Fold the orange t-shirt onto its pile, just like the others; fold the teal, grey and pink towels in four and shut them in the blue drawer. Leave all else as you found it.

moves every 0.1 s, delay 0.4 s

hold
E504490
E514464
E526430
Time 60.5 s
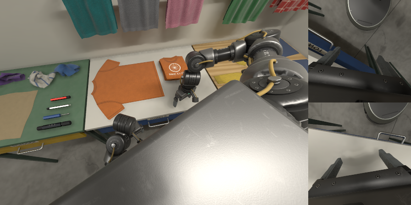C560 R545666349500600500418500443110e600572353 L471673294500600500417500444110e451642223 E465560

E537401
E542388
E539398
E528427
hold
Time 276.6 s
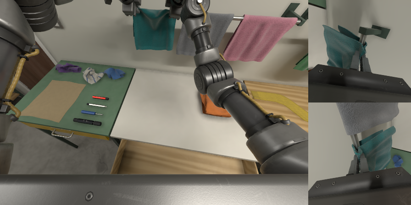C554 R522558428494560580489579440006e551573329 L480557436519560577510420560006e437517327 E500554

hold
hold
hold
hold
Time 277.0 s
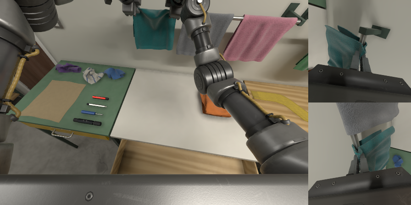C554 R522557428494560580489579440006e551573329 L480557436519560577510420560006e437517327 E500554

hold
hold
hold
hold
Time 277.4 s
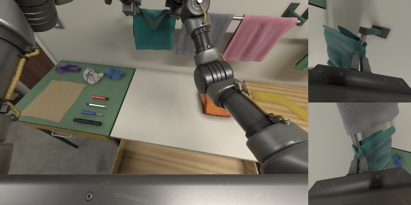C554 R522558428494560580489579440006e551573329 L480557436519560577510420560006e437517327 E500554

hold
hold
hold
hold
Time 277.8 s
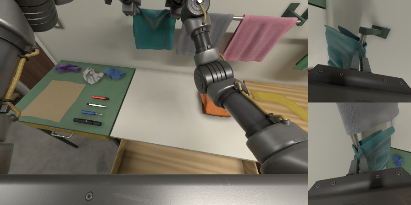C554 R522558428494560580489579440006e551573329 L480557436519560577510420560006e438517327 E500554

hold
hold
hold
hold
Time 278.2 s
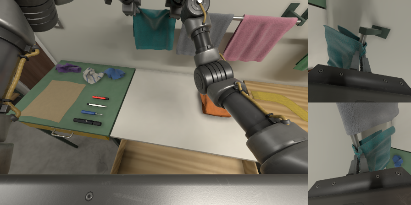C554 R522558428494560580489579440006e551573329 L480557436519560577510420560006e438517327 E500554

hold
hold
hold
R500499500500500500490 L500500500500500500490
hold
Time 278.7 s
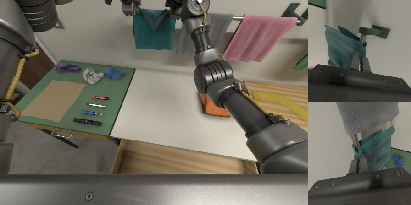C554 R522558428494560580489579440006e551573329 L480557436519560577510420560006e438517327 E500554

Re507495502
Re511493503
Re513490504
Re511489504
Re511487504 L500499499
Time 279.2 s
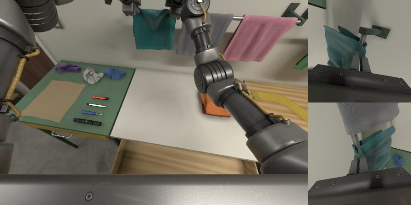C554 R522557429494560580489579440005e551573329 L480558436519560577510420560005e438517327 E500554

Re511486504
Re511484504
Re512481504
Re511478503
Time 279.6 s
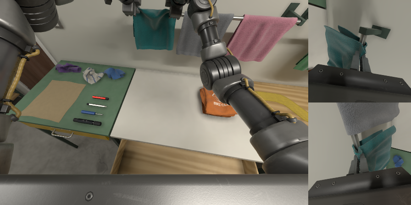C554 R522557429494559580489579440005e555569330 L480557436519560577510420560005e438517327 E500554

Re512479504
Re511477503
Re511475503
R499499499e510473501
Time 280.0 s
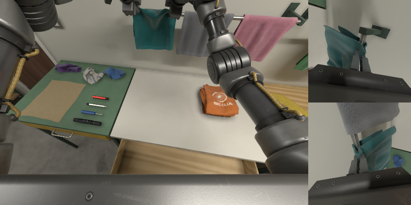C554 R522557429494559580489580440005e559563332 L480557436519560577510420560005e438517327 E500554

Re509474500
R499499499500499500500e509474499
Re507476500
Re506476498
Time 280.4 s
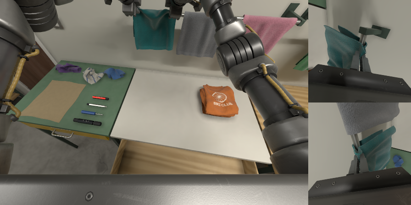C554 R522558429494559580489579440005e564554333 L480558436519560577510420560005e437517327 E500554

Re505475497
R500500499e505475497
Re504476496
Re502476496
